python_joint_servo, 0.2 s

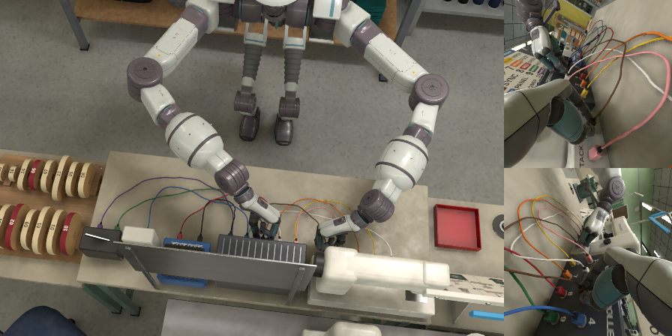R joints 136 25 -100 80 89 -31 -36, 964 64 127, 62 0 -78, 11 99 9, 0, tips 24 43 154, 32 71 156, 8 56 78. L joints 128 51 -96 77 127 -39 -88, 958 279 52, 58 -5 -81, -9 99 -12, 1, tips 22 -42 153, 27 -71 155, 9 -56 79. Torso joints 274. Base. Camera 1466 74 1757, -42 -4 -91, -13 99 1
right.servo_j([2.371, 0.445, -1.747, 1.393, 1.561, -0.544, -0.628])
right.gripper.move(0.000)
right.move_thumb(0.024, 0.043, 0.154)
right.move_index(0.032, 0.071, 0.156)
right.move_middle(0.008, 0.056, 0.078)
left.servo_j([2.229, 0.896, -1.680, 1.336, 2.221, -0.675, -1.543])
left.gripper.move(0.001)
left.move_thumb(0.022, -0.042, 0.153)
left.move_index(0.027, -0.071, 0.155)
left.move_middle(0.009, -0.056, 0.079)
torso.move(0.274)
base.move(0.000, 0.000, 0.000)

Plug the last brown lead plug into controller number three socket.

right.servo_j([2.363, 0.439, -1.745, 1.379, 1.570, -0.544, -0.644])
right.move_thumb(0.026, 0.059, 0.149)
right.move_index(0.029, 0.056, 0.150)
right.move_middle(0.008, 0.056, 0.079)
left.servo_j([2.220, 0.886, -1.675, 1.317, 2.226, -0.675, -1.555])
left.gripper.move(0.000)
left.move_thumb(0.023, -0.054, 0.149)
left.move_index(0.027, -0.059, 0.150)
